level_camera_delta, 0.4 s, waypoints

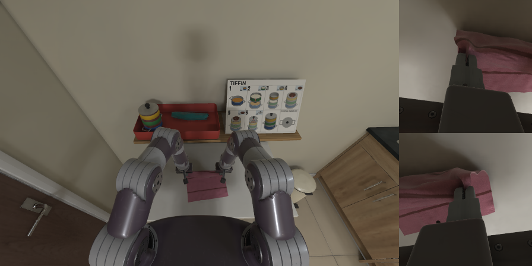R 140 887 451, -2 99 17, 100 2 0, 2. L -85 887 446, 4 99 16, 100 -4 1, 2. Base. Head 0 48. Camera 1017, 0 75 67, 100 0 0

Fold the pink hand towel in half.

R508499481500496499498 L509500473500497499498 B500500500
